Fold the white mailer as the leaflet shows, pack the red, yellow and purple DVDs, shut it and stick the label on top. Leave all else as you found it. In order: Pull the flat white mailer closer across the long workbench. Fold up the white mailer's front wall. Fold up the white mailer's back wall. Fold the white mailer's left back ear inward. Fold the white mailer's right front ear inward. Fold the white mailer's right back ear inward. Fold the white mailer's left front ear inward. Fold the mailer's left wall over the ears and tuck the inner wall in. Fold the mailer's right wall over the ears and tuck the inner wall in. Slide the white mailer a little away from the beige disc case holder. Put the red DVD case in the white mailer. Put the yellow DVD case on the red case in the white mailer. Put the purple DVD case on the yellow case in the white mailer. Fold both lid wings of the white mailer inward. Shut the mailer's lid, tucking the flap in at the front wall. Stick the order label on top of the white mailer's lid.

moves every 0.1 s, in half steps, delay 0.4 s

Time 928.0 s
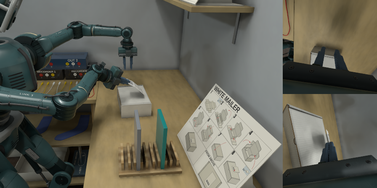C526 R481625538570545555549413509000e428604434 L478625596500600500599500517028e402569597

R497524500e502494499 L513506460
R496548501 L527512423
R493554500e498506497 L535516402
R487548500e503490498 L534516405
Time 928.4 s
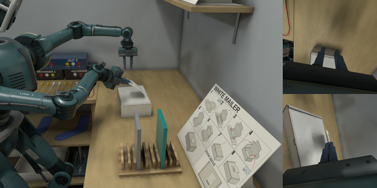C526 R481625538570545555549413509000e428603435 L478625596500600500599500517028e402569597

R483538500e508470501 L534514405498498501500
R483534498e509464506 L533514406
R486532498e508460507 L532518409
R489528498e505464514 L526524414
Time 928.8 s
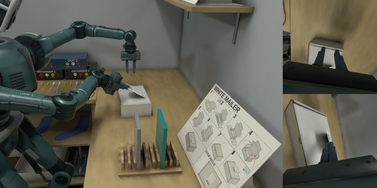C526 R480633538570545555549413508000e428604434 L482627583500600500599500517028e408568594

R492518499e502478506 L520532423
Re501492504 L513538430
L508544437
L504544445
